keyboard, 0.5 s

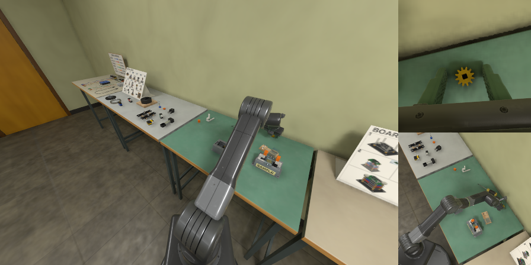R 537 602 753, 43 82 38, 66 0 -75, 50. Base. Camera 618, 0 61 79, 100 0 0

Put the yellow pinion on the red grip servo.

> x37
